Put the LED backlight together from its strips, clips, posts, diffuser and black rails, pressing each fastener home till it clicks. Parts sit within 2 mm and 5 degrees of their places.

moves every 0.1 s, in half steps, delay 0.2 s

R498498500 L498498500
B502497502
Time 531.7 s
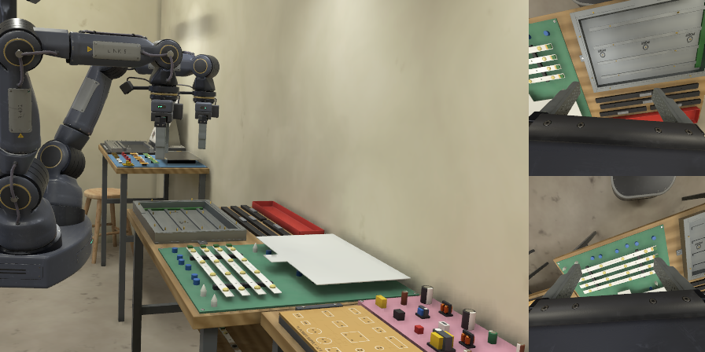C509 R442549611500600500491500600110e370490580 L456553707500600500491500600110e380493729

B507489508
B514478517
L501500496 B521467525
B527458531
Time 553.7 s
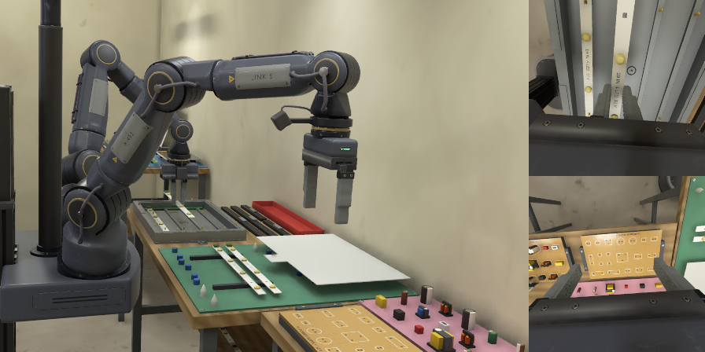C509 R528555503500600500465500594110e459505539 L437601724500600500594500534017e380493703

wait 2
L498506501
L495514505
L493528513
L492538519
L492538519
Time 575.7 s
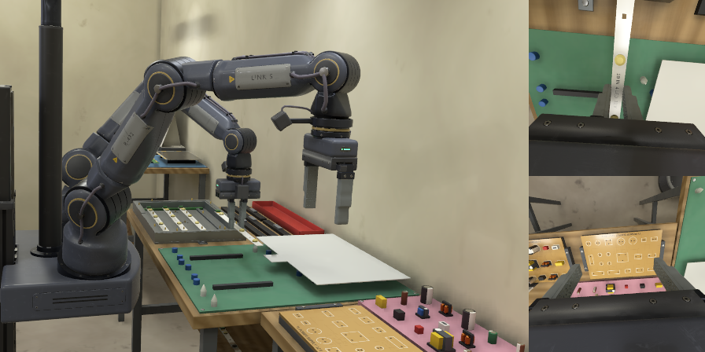C509 R528555503500600500465500594110e458505539 L485600656500600500594500534017e427505694

L468500608
L469502604
L466502607
L467500605
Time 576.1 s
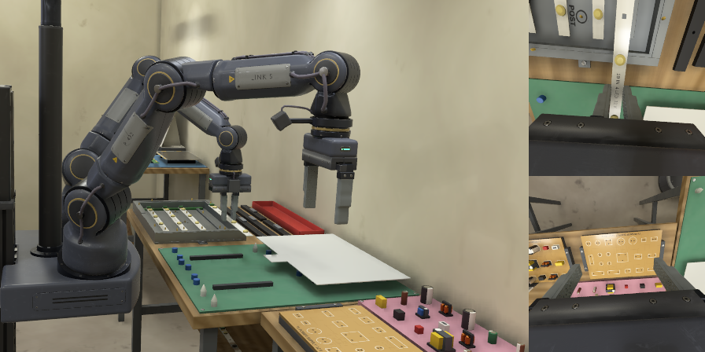C509 R528555503500600500465500594110e458505538 L479601679500600500594500534017e415502703

L469500606
L468500608
L468500608
L469502606
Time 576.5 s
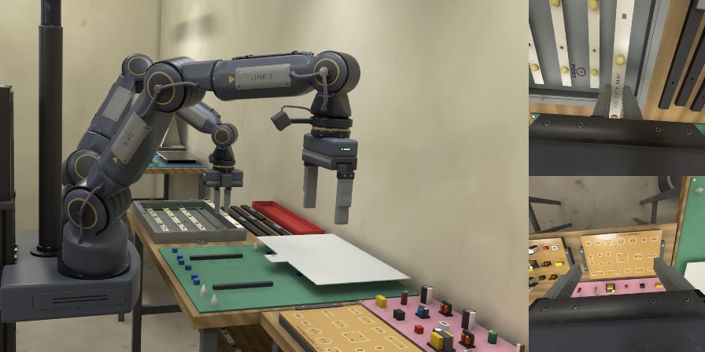C509 R528555503500600500465500594110e458505538 L472601702500600500594500534017e405502710

L470500600
L474500584
L479500561
L487500538
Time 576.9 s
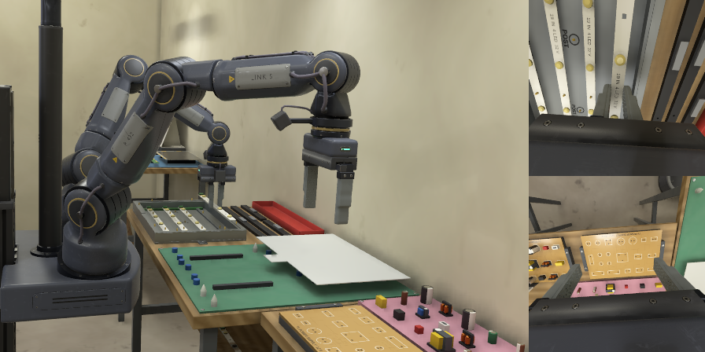C509 R528555503500600500465500594110e458505538 L466601725500600500594500534017e399503714

L494500517
L497500503
hold
L498498500
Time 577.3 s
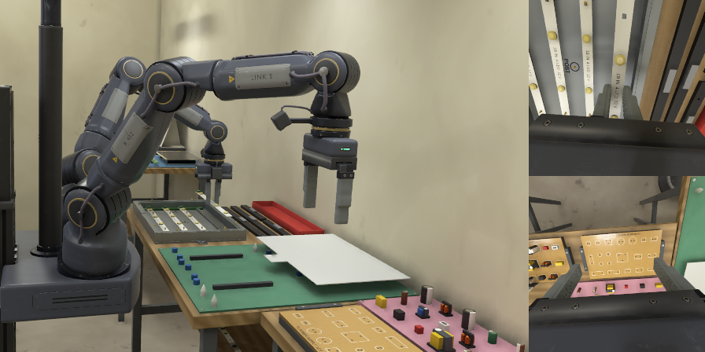C509 R528555503500600500465500594110e458505538 L463602734500600500594500534017e397504716

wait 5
L498506501
L497514505
L493528513
L492538519e507520522
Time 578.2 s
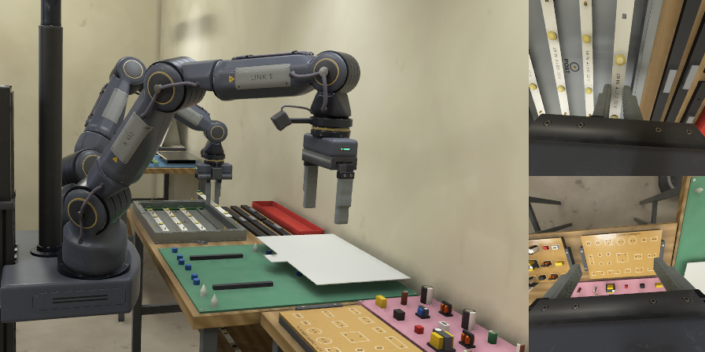C509 R528555503500600500465500594110e458505538 L463602734500600500594500534017e397504716

L492540517
L492534515
L496528507
L497524503
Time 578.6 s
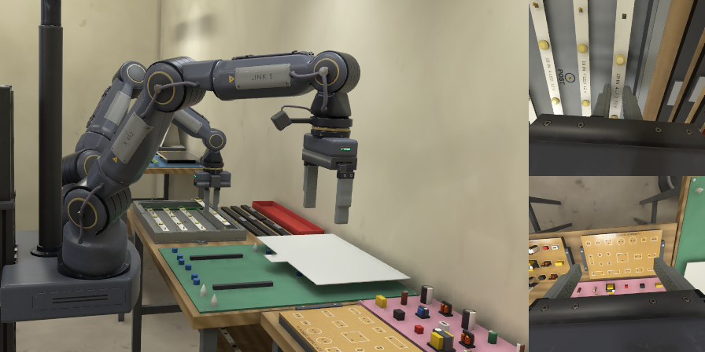C509 R528555503500600500465500594110e458505538 L462609737500600500594500534017e399507720

L498520501
L498516500
L498510500
hold
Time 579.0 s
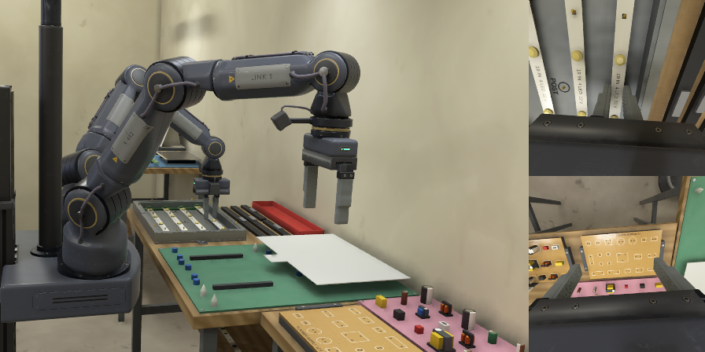C509 R528555503500600500465500594110e458505538 L462615738500600500594500534017e401509722

hold
L498502500500500500510
L498502500500500500508
hold
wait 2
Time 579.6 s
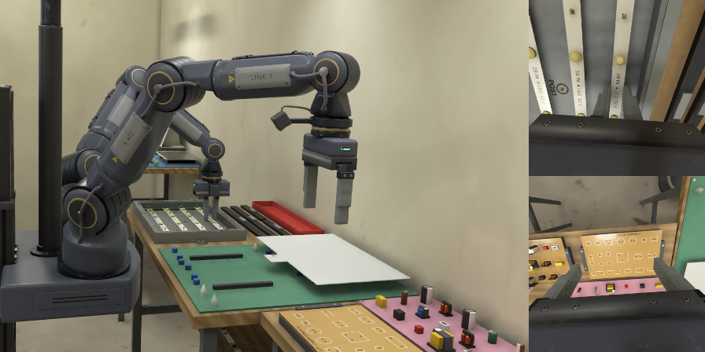C509 R528555503500600500465500594110e459505538 L462616738500600500594500534017e401510722

hold
L498488500
L498470500
L497446493500496500500
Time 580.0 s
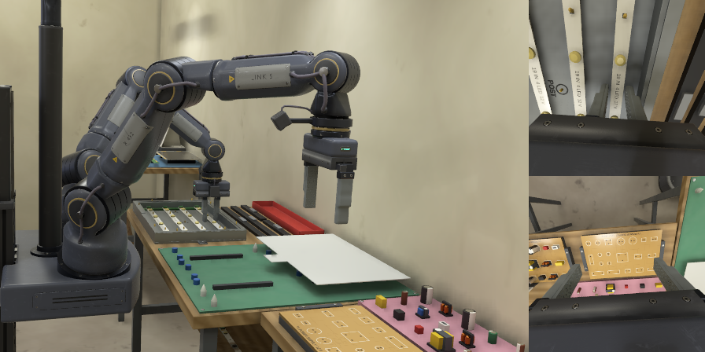C509 R528555503500600500465500594110e458505538 L462616738500600500594500534025e401510722

L495426485500492500500
L493430468500484500503
L490454446500474500500
L487478431500466500500
